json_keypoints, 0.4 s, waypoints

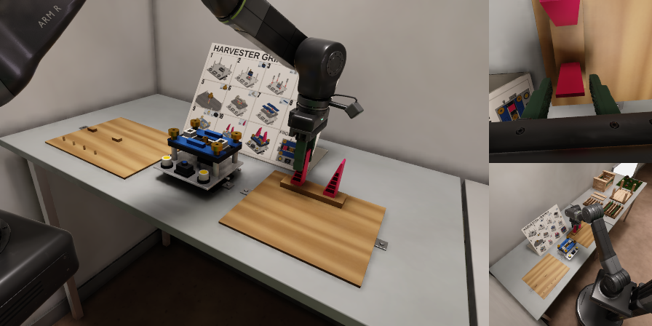R 535 -431 74, 0 0 -100, -98 22 0, 46. Base. Camera -116 -477 399, 85 24 -47, 31 -95 7
{"arm": {"points": [534.5, -431.5, 194.1, 566.8, -438.8, 74.2, 502.6, -424.2, 74.1]}, "base": [0.0, 0.0, 0.000]}

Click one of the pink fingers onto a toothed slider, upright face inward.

{"arm": {"points": [533.8, -431.4, 169.5, 566.3, -438.8, 49.6, 502.0, -424.3, 49.4]}, "base": [0.1, 0.0, 0.000]}
